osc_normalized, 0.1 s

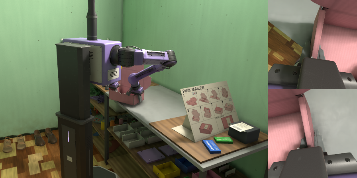R 451 -113 37, 44 0 -90, 0 -100 0, 13. L 451 117 38, 44 0 -90, 0 -100 0, 13. Base. Camera -1010 -976 649, 81 51 -30, 54 -84 4

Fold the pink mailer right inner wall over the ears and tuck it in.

[0.004, 0.002, -0.023, 0.000, 0.000, 0.000, 0.91, -0.001, -0.001, -0.024, 0.000, 0.000, 0.000, 0.87, 0.000, 0.000, 0.000]
